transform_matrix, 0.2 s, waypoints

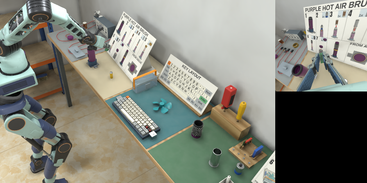R 566 -10 948, 67 38 -64, 49 -87 0, 14. Base. Camera -103 -1329 1838, 43 63 -65, 83 -56 0
matrix: 0.561 0.492 0.666 0.566 0.314 -0.871 0.379 -0.010 0.766 -0.003 -0.643 0.948; gripper: 0.014
base: 0.000 0.000 0.000

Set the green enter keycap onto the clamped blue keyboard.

matrix: 0.619 0.300 0.726 0.553 0.196 -0.954 0.228 -0.066 0.761 0.001 -0.649 0.948; gripper: 0.007
